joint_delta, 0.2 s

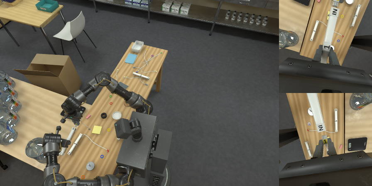R joints 131 7 -112 84 -66 44 -97, 532 -37 366, 0 17 -99, 100 -2 0, 16. L joints 127 23 -106 93 -68 39 78, 531 113 364, 0 -30 -95, -100 0 0, 22. Torso joints 735. Base. Camera -107 388 1563, 18 -55 -82, -97 -26 -4

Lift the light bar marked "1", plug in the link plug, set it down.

R499500501500502499500484 L500500500500500500500478
